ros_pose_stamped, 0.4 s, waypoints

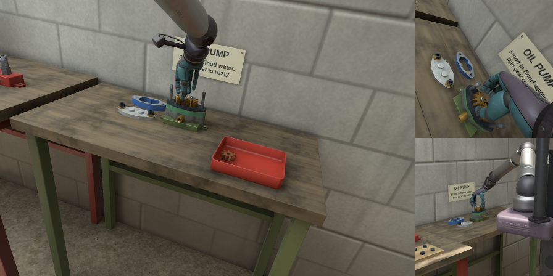R 579 -341 102, 1 -1 -100, 93 38 1, 40, tips 14 19 124, 21 74 126, 4 74 126, -12 69 122, -28 71 110. Base. Camera -213 -498 389, 88 6 -47, 14 -98 14
pose: {position: {x: 0.5788, y: -0.3415, z: 0.1022}, orientation: {x: 0.558, y: 0.830, z: 0.001, w: 0.006}}
gripper: {position: 0.0398}
thumb: {thumb_x: 0.0144, thumb_y: 0.0192, thumb_z: 0.1244}
index: {index_x: 0.0209, index_y: 0.0739, index_z: 0.1255}
middle: {middle_x: 0.0044, middle_y: 0.0741, middle_z: 0.1257}
ring: {ring_x: -0.0124, ring_y: 0.0686, ring_z: 0.1217}
little: {little_x: -0.0277, little_y: 0.0705, little_z: 0.1096}
base: {forward: 0.0000, left: 0.0000, turn_left: 0.000}

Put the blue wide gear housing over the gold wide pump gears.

pose: {position: {x: 0.6134, y: -0.2851, z: 0.1437}, orientation: {x: 0.642, y: 0.767, z: 0.000, w: 0.005}}
gripper: {position: 0.0711}
thumb: {thumb_x: 0.0154, thumb_y: 0.0032, thumb_z: 0.1244}
index: {index_x: 0.0209, index_y: 0.0899, index_z: 0.1256}
middle: {middle_x: 0.0044, middle_y: 0.0900, middle_z: 0.1247}
ring: {ring_x: -0.0124, ring_y: 0.0902, ring_z: 0.1220}
little: {little_x: -0.0276, little_y: 0.0909, little_z: 0.1090}
base: {forward: 0.0000, left: -0.0001, turn_left: 0.000}
